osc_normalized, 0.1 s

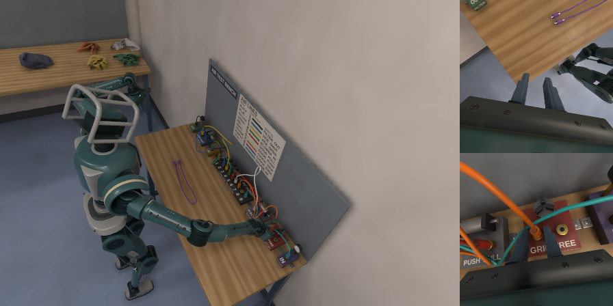R 655 -493 61, 70 -1 -72, -3 -100 -1, 27. L 312 415 283, 19 -22 -96, -73 -68 1, 27. Base. Camera -44 -936 1344, 44 56 -70, 85 -51 13

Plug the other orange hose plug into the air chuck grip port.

[-0.016, 0.001, 0.017, 0.000, 0.000, 0.000, 0.51, 0.000, 0.000, 0.000, 0.000, 0.000, 0.000, 0.50, 0.000, 0.000, 0.000]
